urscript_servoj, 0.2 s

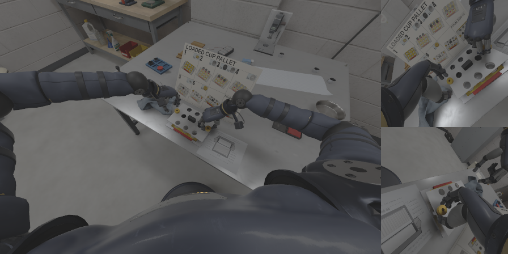R joints 38 57 -57 115 80 -56 -33, 421 -165 803, 1 -1 -100, 23 97 0, 28, tips 15 25 124, 24 68 125, 6 68 125, -10 41 64, -21 39 58. L joints 94 29 -110 101 74 -36 26, 525 -1 879, 0 0 -100, -56 83 0, 37, tips 15 -21 124, 24 -73 126, 6 -73 125, -10 -40 66, -21 -39 60. Torso joints 660. Base. Camera 116 -13 1355, 51 -10 -86, -19 -98 0
servoj([0.6614, 1.0022, -0.9937, 2.0045, 1.3927, -0.9807, -0.5809]) # right
rq_move(181) # right
set_thumb([0.015, 0.025, 0.124]) # right
set_index([0.024, 0.068, 0.125]) # right
set_middle([0.006, 0.068, 0.125]) # right
set_ring([-0.010, 0.041, 0.064]) # right
set_little([-0.021, 0.039, 0.058]) # right
servoj([1.6398, 0.5025, -1.9266, 1.7650, 1.2874, -0.6294, 0.4465]) # left
rq_move(157) # left
set_thumb([0.015, -0.021, 0.124]) # left
set_index([0.024, -0.073, 0.126]) # left
set_middle([0.006, -0.073, 0.125]) # left
set_ring([-0.010, -0.040, 0.066]) # left
set_little([-0.021, -0.039, 0.060]) # left
set_torso([0.660])
set_base([0.000, 0.000, 0.0000])

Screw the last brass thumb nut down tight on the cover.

servoj([0.7514, 0.9136, -1.0226, 1.8562, 1.6248, -1.1943, -1.0396]) # right
rq_move(197) # right
set_thumb([0.015, 0.029, 0.124]) # right
set_index([0.024, 0.065, 0.125]) # right
set_middle([0.006, 0.067, 0.125]) # right
set_ring([-0.010, 0.040, 0.066]) # right
set_little([-0.021, 0.039, 0.059]) # right
servoj([1.6402, 0.5029, -1.9265, 1.7661, 1.2873, -0.6295, 0.4471]) # left
set_ring([-0.010, -0.040, 0.065]) # left
set_base([0.000, 0.000, 0.0003])
